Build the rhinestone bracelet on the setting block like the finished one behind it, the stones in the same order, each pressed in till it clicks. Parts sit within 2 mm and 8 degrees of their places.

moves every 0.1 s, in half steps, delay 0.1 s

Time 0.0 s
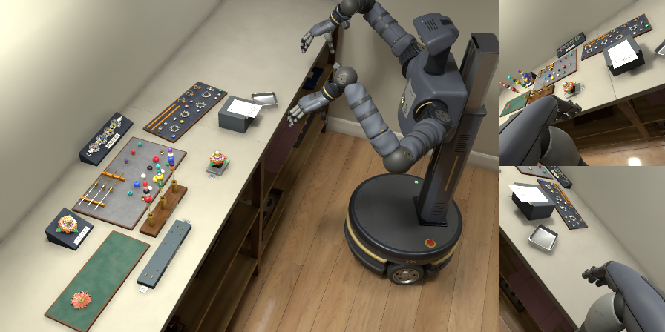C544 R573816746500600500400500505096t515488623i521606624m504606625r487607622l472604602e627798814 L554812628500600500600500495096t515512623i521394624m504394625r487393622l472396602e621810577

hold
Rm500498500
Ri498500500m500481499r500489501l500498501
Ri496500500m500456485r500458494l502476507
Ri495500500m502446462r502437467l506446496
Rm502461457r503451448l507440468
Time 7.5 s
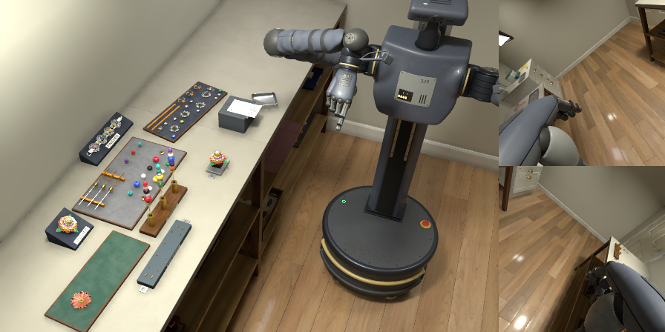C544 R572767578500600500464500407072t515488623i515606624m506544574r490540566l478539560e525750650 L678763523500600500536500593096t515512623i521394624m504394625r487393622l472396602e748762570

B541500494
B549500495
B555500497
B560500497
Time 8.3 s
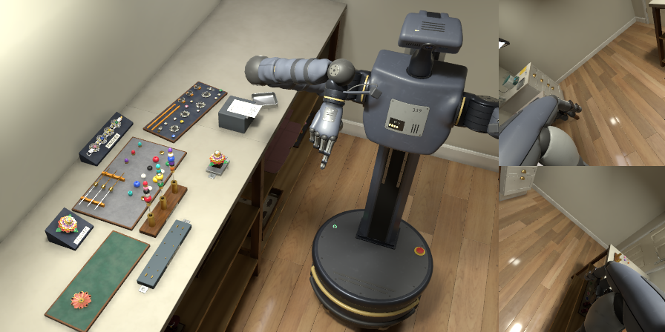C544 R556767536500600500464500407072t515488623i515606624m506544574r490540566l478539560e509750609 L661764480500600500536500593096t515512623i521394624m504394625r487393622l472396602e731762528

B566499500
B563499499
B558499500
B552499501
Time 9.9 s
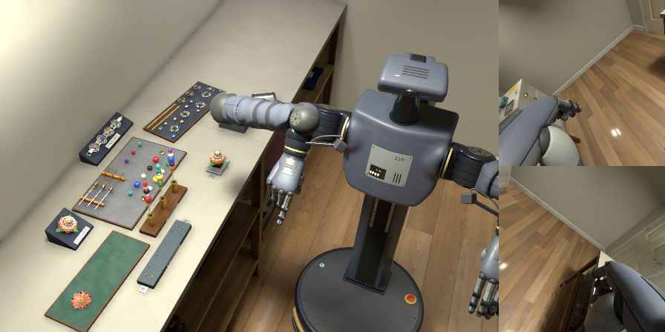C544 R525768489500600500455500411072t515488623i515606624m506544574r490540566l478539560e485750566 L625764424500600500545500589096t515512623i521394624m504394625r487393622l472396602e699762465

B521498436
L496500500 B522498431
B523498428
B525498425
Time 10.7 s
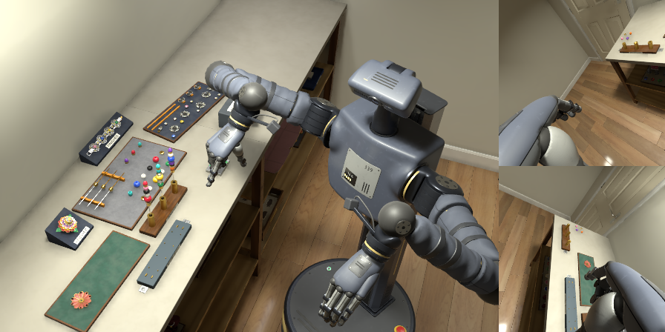C544 R484768520500600500422500438072t515488623i515606624m506544574r490540566l478539560e480750607 L548764419500600500578500562096t515512623i521394624m504394625r487393622l472396602e632762425

B523498429
B521498434
B519498440
B517498447
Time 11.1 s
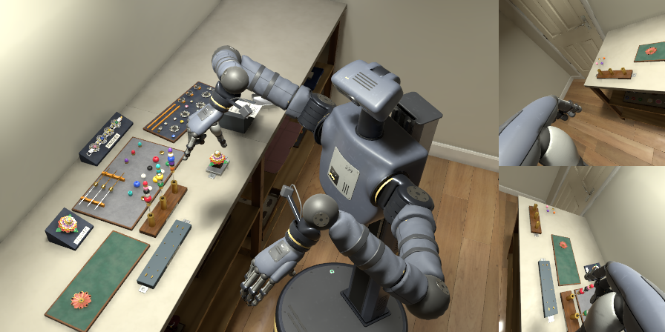C544 R470768543500600500410500457072t515488623i515606624m506544574r490540566l478539560e485750628 L509764430500600500590500544096t515512623i521394624m504394625r487393622l472396602e593761417

B515499456
R502498499 L504498500 B512499465
B509499473
B505499482
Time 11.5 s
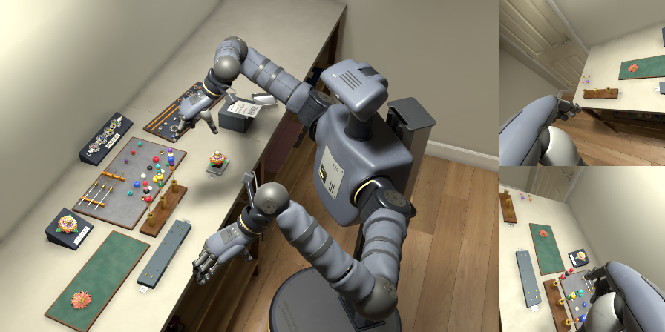C544 R463768558500600500405500470072t515488623i515606624m506544574r490540566l478539560e490750640 L486764441500600500595500531096t515512623i521394624m504394625r487393622l472396602e568761417

R503498496 L505500497
hold
R504500498
hold
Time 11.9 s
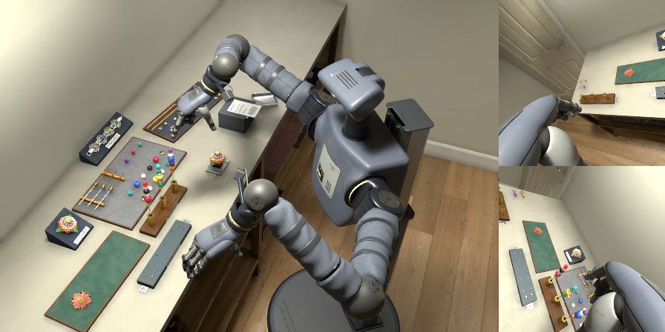C544 R462767561500600500404500472072t515488623i515606624m506544574r490540566l478539560e491750642 L482764443500600500596500528096t515512623i521394624m504394625r487393622l472396602e563762417

hold
hold
L500498500
hold
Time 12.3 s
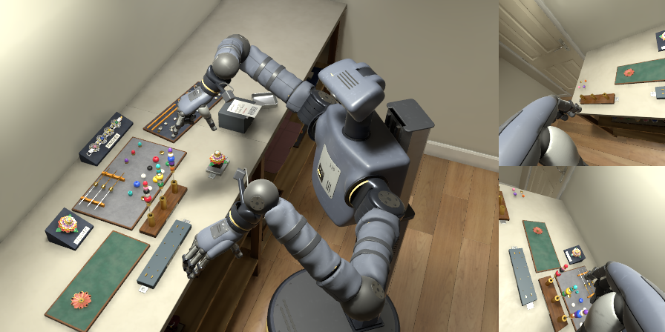C544 R462768561500600500404500473072t515488623i515606624m506544574r490540566l478539560e492750643 L482764444500600500596500528096t515512623i521394624m504394625r487393622l472396602e563762417

hold
hold
R498488505t500504501i500496501
R496480515t500512502i500489502
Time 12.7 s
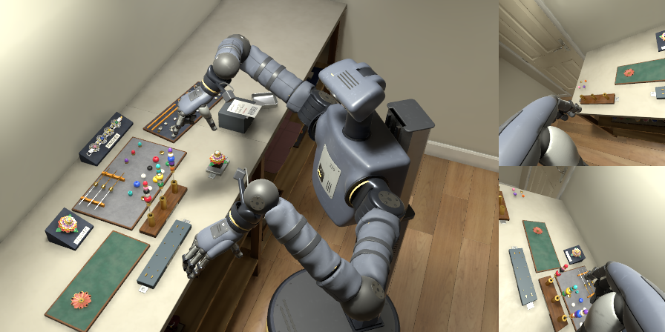C544 R462768561500600500404500473072t515488623i515606624m506544574r490540566l478539560e492750643 L482764443500600500596500528096t515512623i521394624m504394625r487393622l472396602e563762417

R491496536t500511501i500487501
R483520557500498500500t500511499i500487495
R478542573t500509494i500489490
R477558580500496500500t500511487i501488483
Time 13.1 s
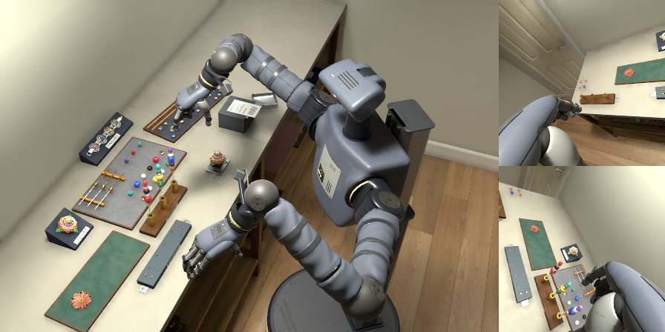C544 R460767568500600500404500472051t515501624i515590624m506544574r490540566l478539560e494753648 L482764443500600500596500528096t515512623i521394624m504394625r487393622l472396602e563762417

R477566580500496500500t501511484i500496492
R476564578499496503500t500505491i500497493
R477562580499496503500i499500500
R477562580500496500500t499503500i500497499m500500499r500500499l501500499
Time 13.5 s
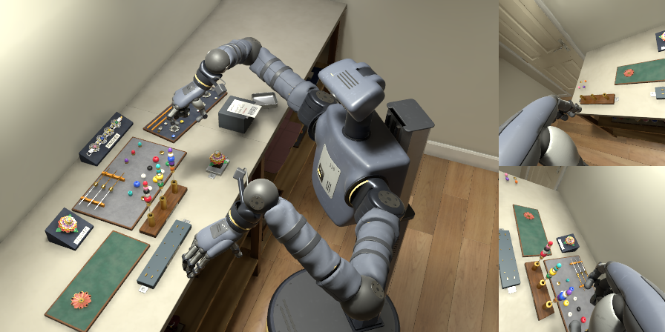C544 R454781586499600500405499469032t516514609i516579610m506544574r490540566l478539560e503766663 L482764444500600500596500528096t515512623i521394624m504394625r487393622l472396602e563762417

R476562583500496500500t500502497i500499498m501500500r499500500l501500500
R474560584501496502500t500502501i501498499m500500499r500500499
R474558584501496502500t500505500i501495498m500500497r500500498l500500498
R476558583500496500500t500500499i500501500m500500501r500500501l500500501
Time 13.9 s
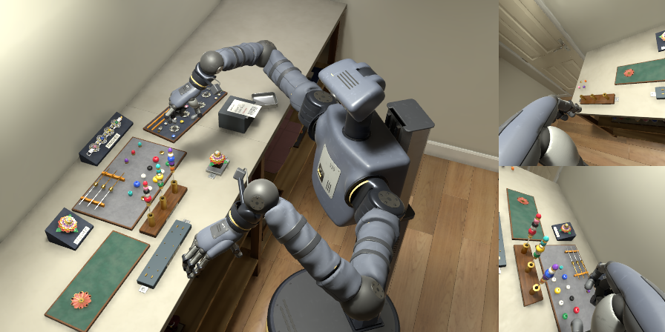C544 R449795604499600500406499466029t516516608i516577608m507544574r490540566l479539559e517775674 L482764444500600500596500528096t515512623i521394624m504394625r487393622l472396602e563762417

R475560581498496501500r500500501l500500501
R475562581499494503500m500500502
R477564580
R477564580501496502500
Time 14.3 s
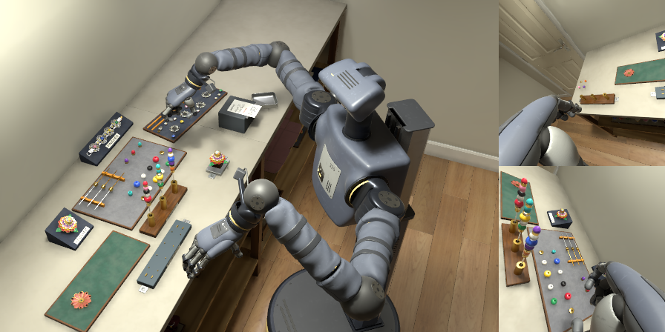C544 R443808622498600499407498462029t516517607i516578608m506544574r490540566l479539560e528779679 L482764444500600500596500528096t515512623i521394624m504394625r487393622l472396602e563762417

R477562580501496502500
R475560581498496501500
R475560581498496501500
R475562581501496502500
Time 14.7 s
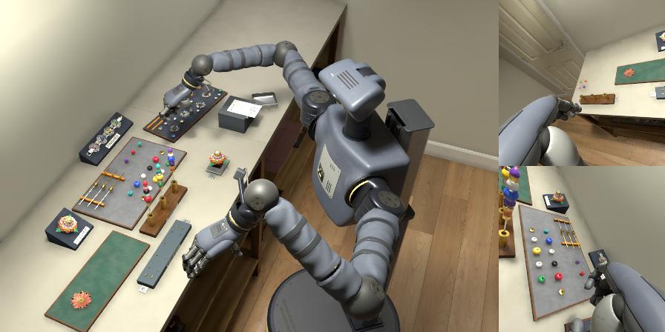C544 R438822640498600499409497460029t516516607i516578608m506544574r490540566l479539560e534779681 L482764444500600500596500528096t515512623i521394624m504394625r487393622l472396602e563762417

R476562583501496502500
R477562580501496502500
R479560570
R483558557500498500500
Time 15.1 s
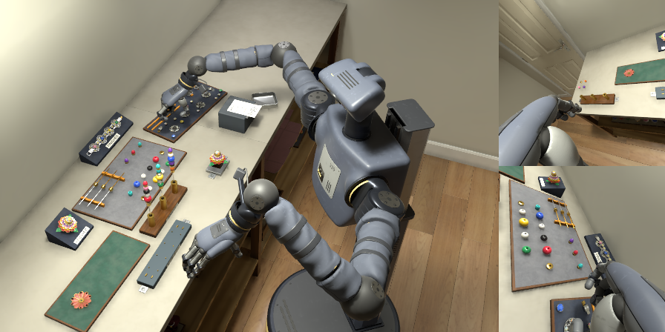C544 R433835658497600498410497457029t516516607i516578608m506544574r490540566l479539560e533780681 L482764444500600500596500528096t515512623i521394624m504394625r487393622l472396602e563762417

R489548537500498500500
R493534517
R498518505
hold
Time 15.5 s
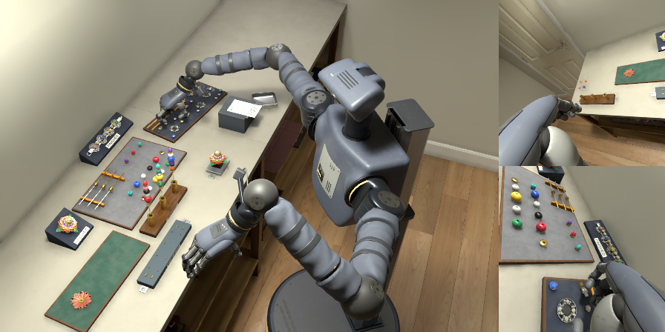C544 R430846667497600498410496456029t516516607i516578608m506544574r490540566l479539560e529781679 L482764444500600500596500528096t515512623i521394624m504394625r487393622l472396602e563762417

hold
hold
R502516499
R504534498
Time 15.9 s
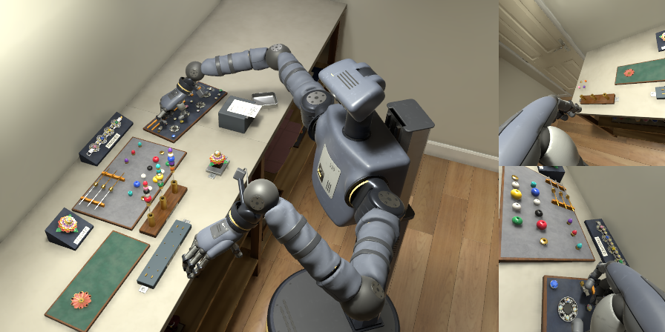C544 R430847667497600498410496456029t516516607i516578608m506544574r490540566l479539560e529781679 L482764444500600500596500528096t515512623i521394624m504394625r487393622l472396602e563762417

R504540498
R502538499
R500528500
R500520500
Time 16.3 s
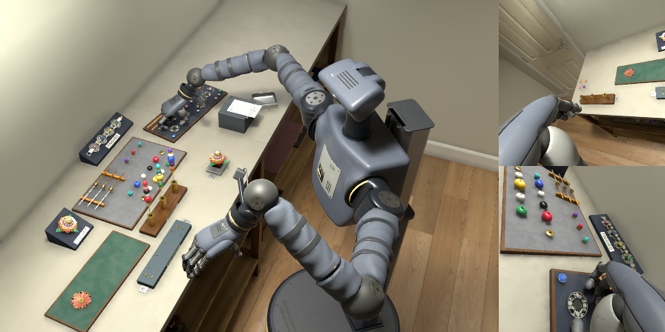C544 R430855667497600498410497456029t516516607i516578608m506544574r490540566l479539560e527782679 L482764444500600500596500528096t515512623i521394624m504394625r487393622l472396602e562762417

hold
Rt500499500
hold
hold
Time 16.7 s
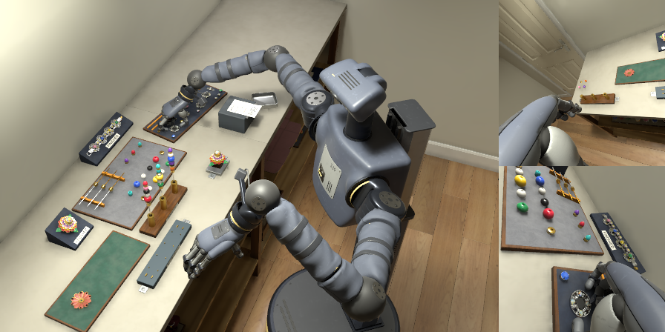C544 R430856667497600499410496456029t515517607i516578608m506544574r490540566l479539560e527782679 L483764443500600500596500528096t515512623i521394624m504394625r487393622l472396602e563762417

R501504497
R503498496t500498501
hold
R502498499t501498500
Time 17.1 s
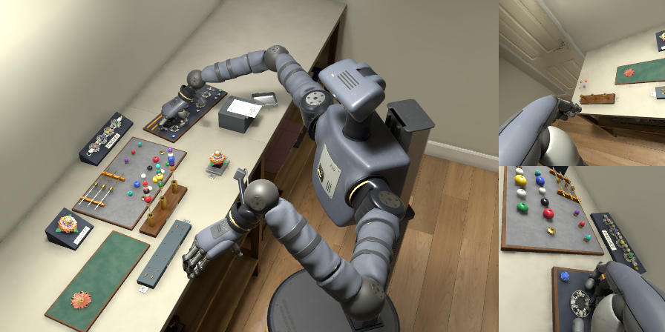C544 R430856666497600499410497456029t515517607i516578608m506544574r490540566l479539560e527782679 L482764443500600500596500528096t515512623i521394624m504394625r487393622l472396602e563762417

hold
Rt501499500
Rt500503499i500497499
Rt500505499i500496499
Ri500495500
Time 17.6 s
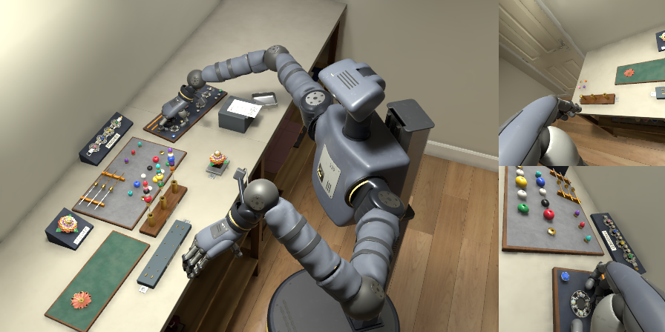C544 R431855666497600498410497456030t516516607i516577608m506544574r490540566l479539560e527782679 L482764444500600500596500528096t515512623i521394624m504394625r487393622l472396602e563762417

Rt501505500i501495500
Ri501495500
Ri501495500
Rt500502500i500498500
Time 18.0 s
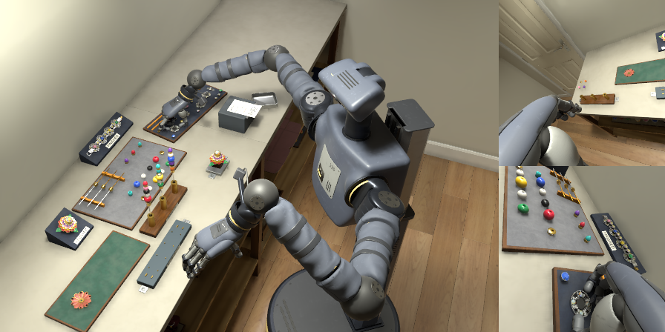C544 R431855666497600498410496456020t517522606i517571607m506544574r490540566l479539560e527782679 L482764444500600500596500528096t515512623i521394624m504394625r487393622l472396602e562762417

Rt499499499m500500499
Rt499501499i500497499m500500497r500500497l500500498
Rt500501499
Rt501504500i501495499m500500497r500500497l501500497
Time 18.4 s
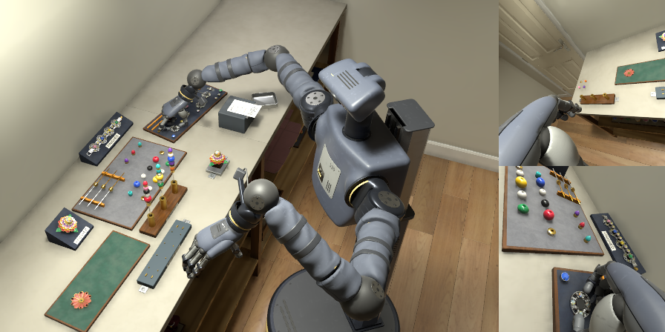C544 R431855666497600498410496456020t516521606i517569608m506544573r490540565l479539559e527782679 L482764444500600500596500528096t515512623i521394624m504394625r487393622l472396602e562762417

Rt501505499m500500497r500500497
Ri501494498m500500497r500500497l501501498
Rt500504499m500500497r500500497l501501498
Rm500500497r500500497l500500498
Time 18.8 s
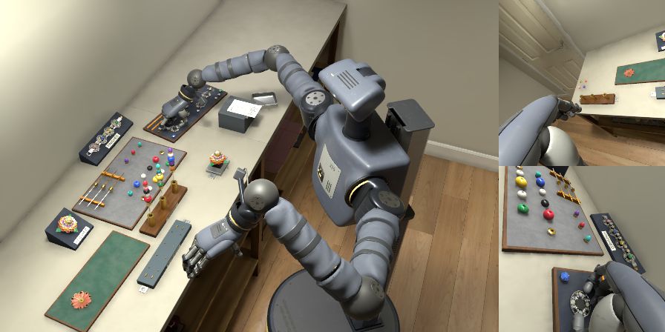C544 R431855666497600498410496456019t517522607i517570608m506544569r490540561l479540556e527782679 L482764444500600500596500528096t515512623i521394624m504394625r487393622l472396602e562762417

Rm500500497l500500498
R500496500m500500497r500501497l500500498
R501490497
R502476495i501495498m500501498l500501498
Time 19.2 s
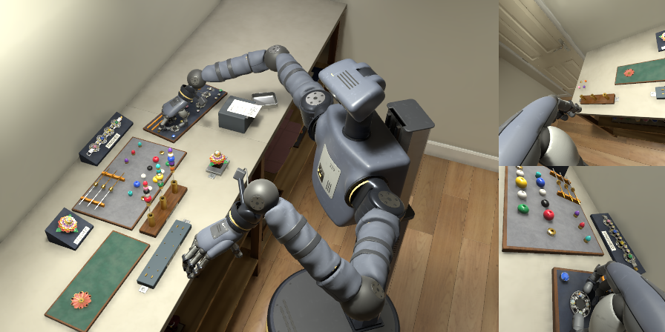C544 R431855666497600498410497456019t517522607i517570608m506544565r490540558l479540553e527782679 L482764444500600500596500528096t515512623i521394624m504394625r487393622l472396602e563762417

R504462489t500502499i501496499m500501500r499502500l500501499
R511446472t500501499m500500502r499501501l500500501
R519434453r500500502
R527430433500502500500m500499503r500500502l501500502
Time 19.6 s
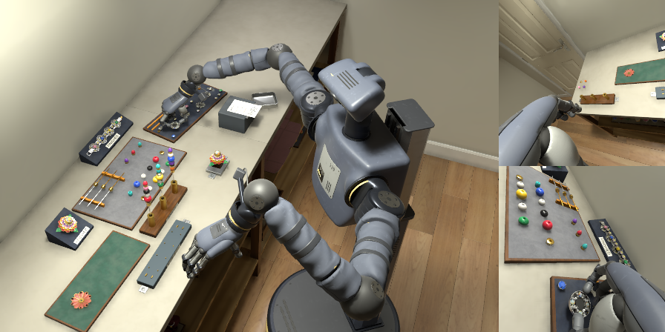C544 R432847663497600498410496456020t517522607i517569608m506545565r490542557l478541552e531781680 L482764444500600500596500528096t515512623i521394624m504394625r487393622l472396602e562762417

R531432422
R533436417500502500500t499502499i500496498m500500501
R535440416t499503499i500495498m500501499
R537440415499504498500m500501498r500500499l500500499
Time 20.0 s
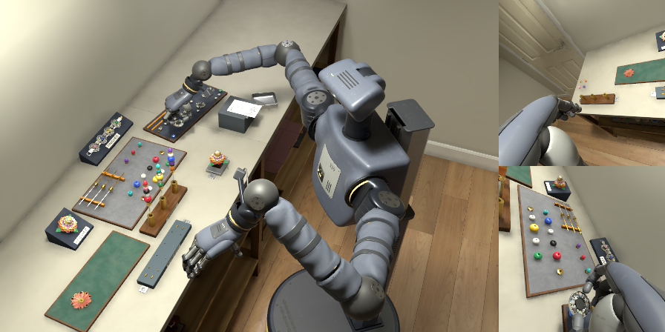C544 R438832647496600499410496457019t517522607i517569608m506544567r490542559l479541554e537779682 L482764444500600500596500528096t515512623i521394624m504394625r487393622l472396602e562762417

R537440415499506498500t500504498m500500498r500501498
R537440415i501494498m500500498l500501498
R536442414500504500500m500500498r500501498
R535446412500506500500m500501498
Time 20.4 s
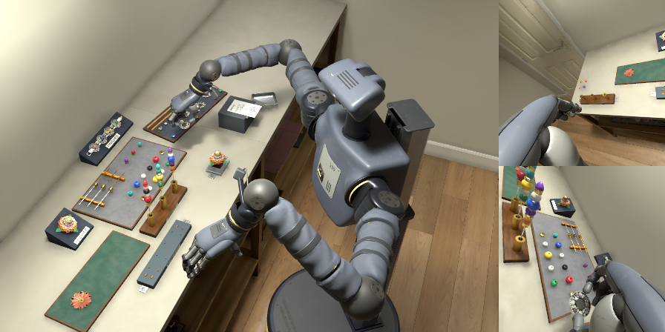C544 R446819628497600499409496460020t517522607i517569608m506544565r490542558l478541553e537778682 L482764444500600500596500528096t515512623i521394624m504394625r487393622l472396602e562762417

R534450410499506498500
R532456406499508498500
R530464403499508498500
R528476397499508498500e420492463 Le500500500
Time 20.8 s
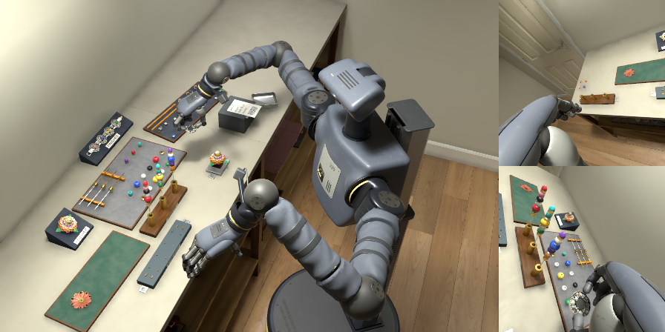C544 R454808609496600499407496465020t517522607i517569608m506545563r490543557l478542552e528779679 L482764444500600500596500528096t515512623i521394624m504394625r487393622l472396602e562762417

R524486395500510500500
R517500394500510500500
R510514393499510498500
R500528395499512498500
